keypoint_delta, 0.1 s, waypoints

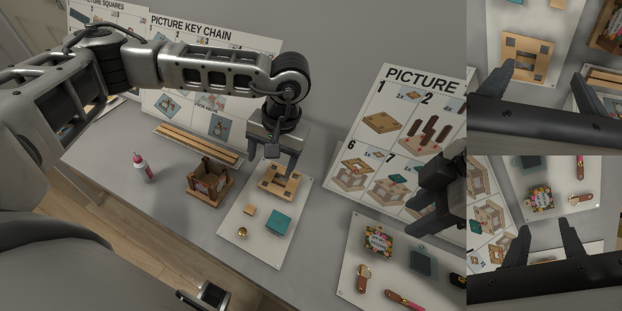R 294 319 139, 0 100 0, -49 0 -87, 40. L 84 377 292, 0 100 0, -87 0 49, 80. Base. Head 25 50. Camera 460, 0 77 64, 100 0 0

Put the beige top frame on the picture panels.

R500499499499501501499501501 L535529498501499501501499501 B500500500 E496499
